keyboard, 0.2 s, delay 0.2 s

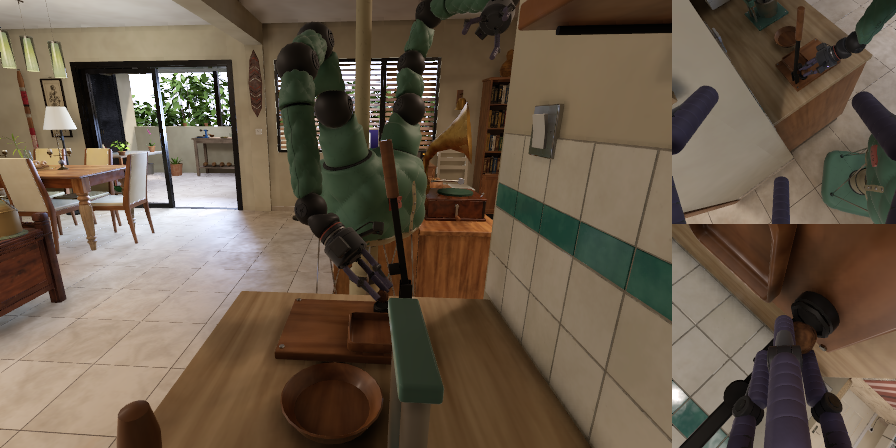R 96 345 696, 64 59 -50, -46 81 36, 28. L 389 -203 1029, -45 57 -69, -89 -25 38, 102. Camera 413, 0 28 96, 100 0 0

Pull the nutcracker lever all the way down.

R> z10
